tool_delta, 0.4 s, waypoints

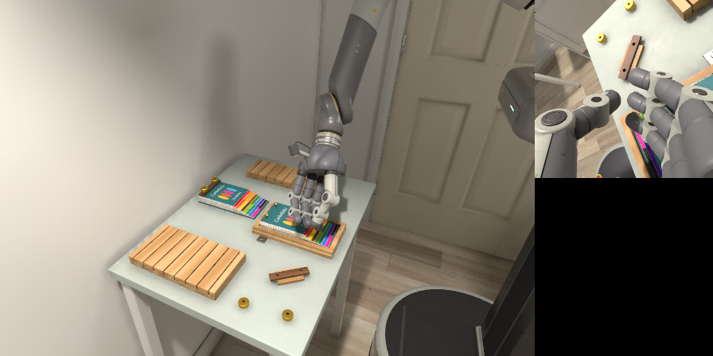R 100 501 626, -23 69 -68, -47 53 70, 7, tips 0 -16 176, 30 14 178, 0 14 179, -30 14 178. Base. Camera 599, 0 53 85, 100 1 0

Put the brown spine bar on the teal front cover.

R519491522494474458499t500500500i500500500m500500500r500500500 B500500500
